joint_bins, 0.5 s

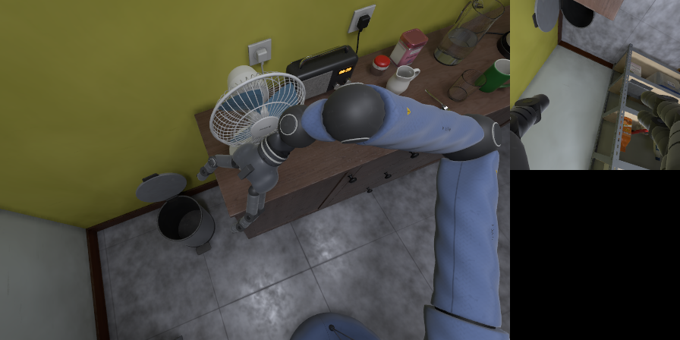R joints 138 77 -100 113 -72 30 -16, 677 -414 1058, 47 53 -71, -86 46 -22, 127, tips 0 -76 177, 15 74 178, -15 74 178. Torso joints 367. Camera 514 -309 1615, 20 -34 -92, -91 -40 -5

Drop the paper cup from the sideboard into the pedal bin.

136 176 143 128 125 178 123 213 128 128 128 128 128 128 128 128 128 128
